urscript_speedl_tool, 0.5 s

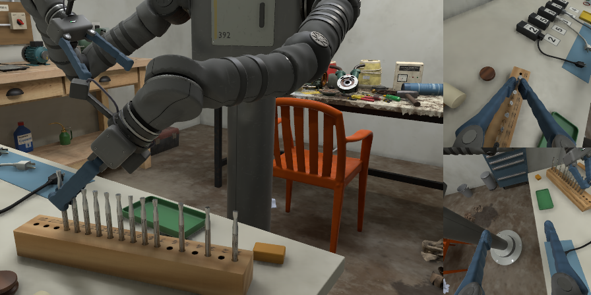R -270 116 976, 68 66 -31, -51 12 -85, 124. L -246 264 583, -72 69 8, 11 0 99, 6. Camera 367, 0 30 95, 100 0 0

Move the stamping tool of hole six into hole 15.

speedl(in_tool([0.000, 0.000, 0.000, 0.00, 0.00, 0.00]), a=5) # right
rq_move(0) # right
speedl(in_tool([-0.016, 0.000, 0.015, 0.00, 0.00, 0.00]), a=5) # left
rq_move(255) # left
